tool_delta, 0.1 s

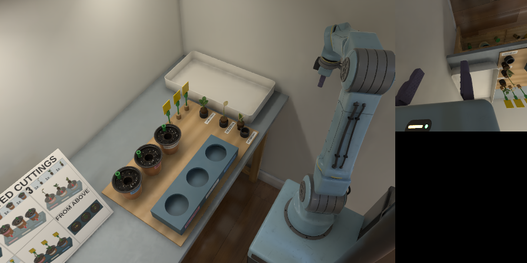R 429 773 836, 0 100 0, -55 0 -83, 72. Base. Camera 1797, -3 78 62, 100 4 0

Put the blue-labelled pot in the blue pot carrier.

R500500507
